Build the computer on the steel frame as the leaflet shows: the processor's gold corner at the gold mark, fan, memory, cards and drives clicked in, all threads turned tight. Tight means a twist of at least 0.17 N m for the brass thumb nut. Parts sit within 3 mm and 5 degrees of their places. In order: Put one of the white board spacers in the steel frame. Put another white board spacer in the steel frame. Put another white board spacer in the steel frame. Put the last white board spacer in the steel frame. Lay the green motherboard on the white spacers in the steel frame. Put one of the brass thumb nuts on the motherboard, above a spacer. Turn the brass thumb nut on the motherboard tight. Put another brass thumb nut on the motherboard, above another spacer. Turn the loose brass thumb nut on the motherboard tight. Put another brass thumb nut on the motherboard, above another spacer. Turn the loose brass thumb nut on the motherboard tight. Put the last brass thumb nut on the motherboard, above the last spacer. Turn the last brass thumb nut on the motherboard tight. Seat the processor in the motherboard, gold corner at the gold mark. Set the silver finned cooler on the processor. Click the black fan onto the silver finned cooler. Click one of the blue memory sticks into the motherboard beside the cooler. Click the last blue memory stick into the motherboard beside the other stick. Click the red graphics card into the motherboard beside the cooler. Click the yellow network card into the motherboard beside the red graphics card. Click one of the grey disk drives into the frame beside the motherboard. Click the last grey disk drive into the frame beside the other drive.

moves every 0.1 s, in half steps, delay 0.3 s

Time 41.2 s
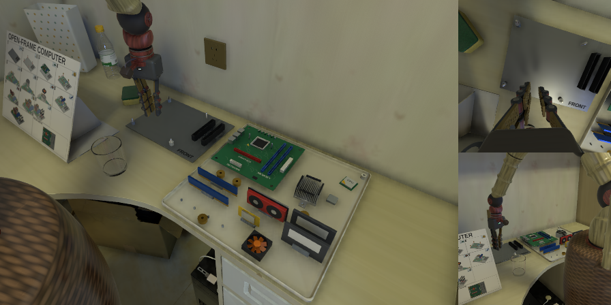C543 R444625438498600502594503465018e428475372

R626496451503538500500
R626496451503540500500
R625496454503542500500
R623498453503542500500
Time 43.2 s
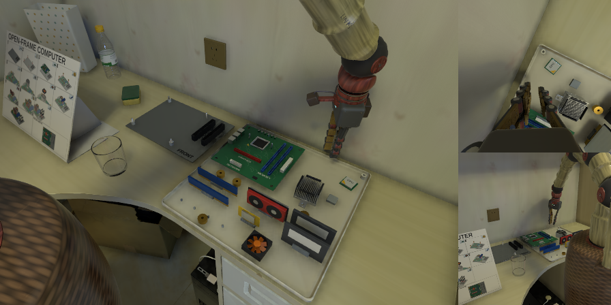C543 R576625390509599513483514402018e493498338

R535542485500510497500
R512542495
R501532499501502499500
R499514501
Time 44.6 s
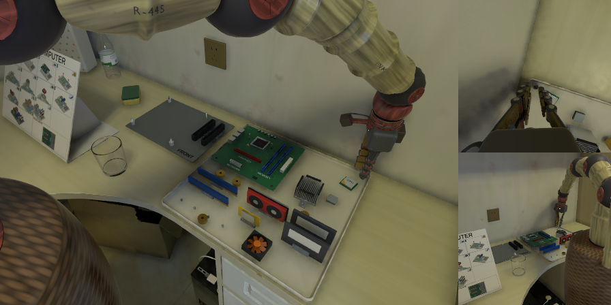C543 R591636384512598513472516405018e501514335

hold
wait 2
R499504496
R500512494
R500516494
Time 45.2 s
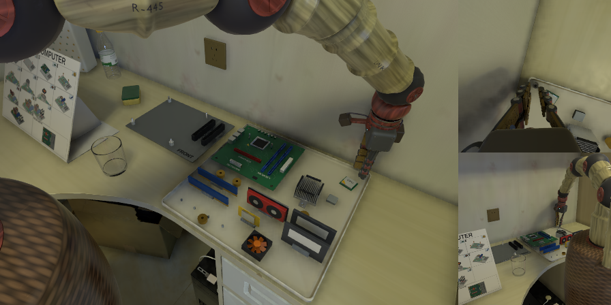C543 R591636385512598513472516405018e501514335

R501510499500500497492
R500502500
R497498500
R496496498500500500500
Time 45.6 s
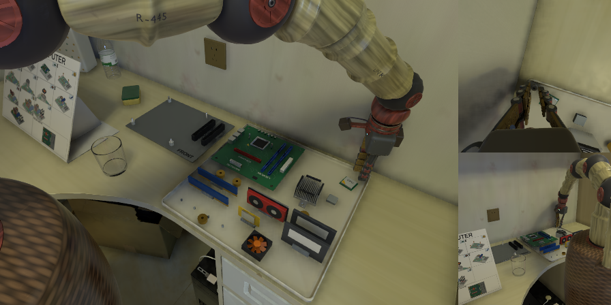C543 R592639384512598513472516405018e501518335

hold
hold
hold
hold
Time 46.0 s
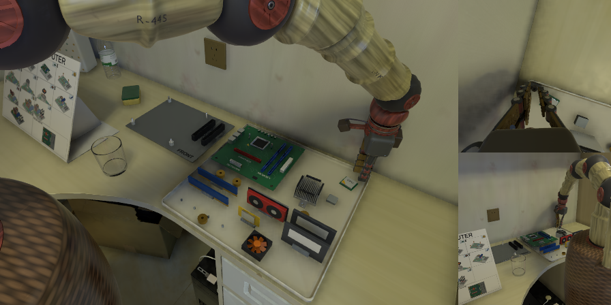C543 R592640384512598513472516405014e501518335

R496496498500500500496
R496496498500500500504
hold
hold
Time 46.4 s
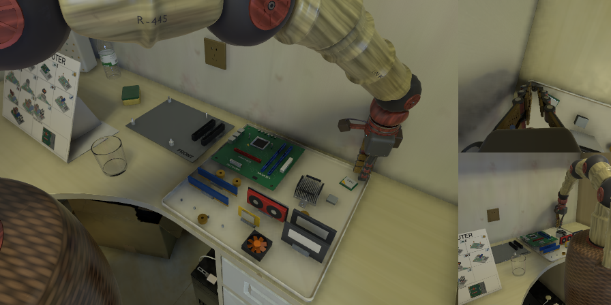C543 R592640384512598513472516405013e501518335

R494474500
R486454505
R464444522
R433458536
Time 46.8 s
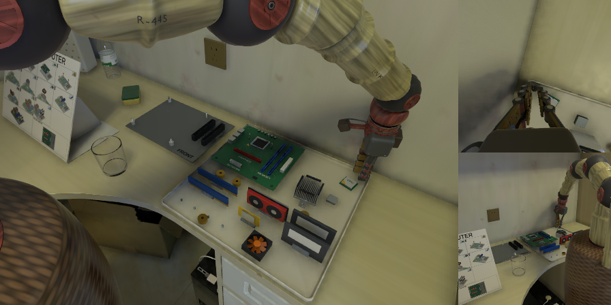C543 R591639384512598513472515405013e501517335

R408472554
R394482564499500501500
R386490568
R386490568499500501500
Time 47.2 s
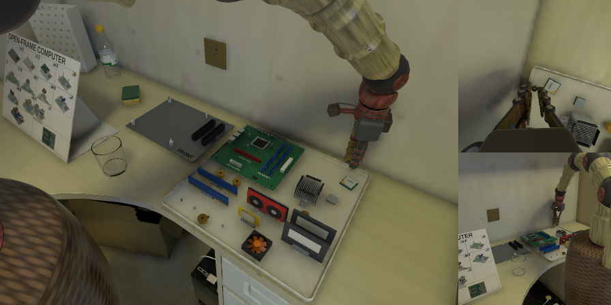C543 R579630392513598513472516405013e495503339

R388490567499500501500
R388488567
R386490568499498501500
R386490568
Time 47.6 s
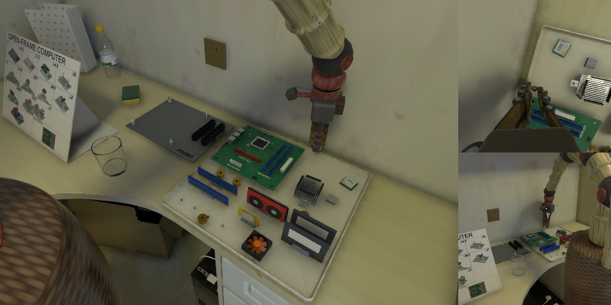C543 R556629406513599511472515405013e483494349

R388488570499500501500
R388488567
R388490567499500501500
R388490567
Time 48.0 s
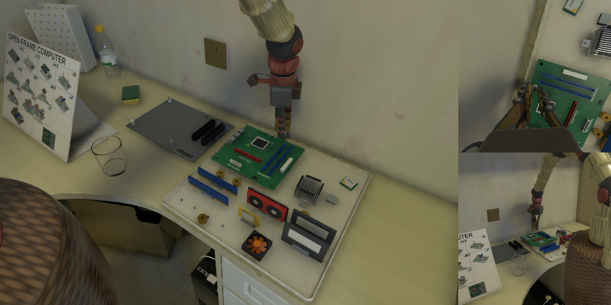C543 R533628421512599510472513405013e471488358

R388488570500500503500
R388490567
R389492566499500501500
R392490566499500501500
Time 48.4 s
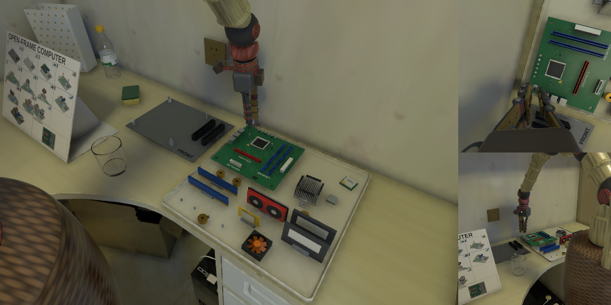C543 R509626436512599509472512405013e458485366

R401490560
R414494551
R433506539
R453518529
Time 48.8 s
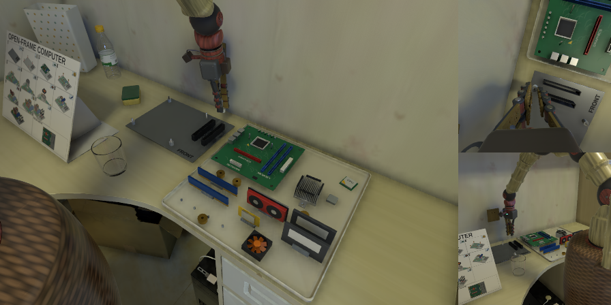C543 R487625450511599508472511405013e445485374

R474528516
R488526505
R499514499
R502502496500500500500
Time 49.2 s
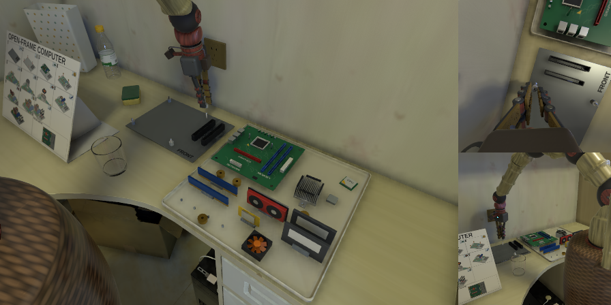C543 R476628456511599508472511405013e440488377

hold
hold
hold
hold
